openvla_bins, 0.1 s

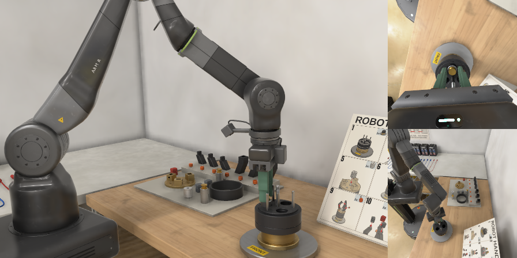R 163 148 980, 5 98 21, 38 -22 90, 27. Base. Camera 466, -4 -98 -19

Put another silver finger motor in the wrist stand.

128 124 128 128 128 128 63 128 128 128
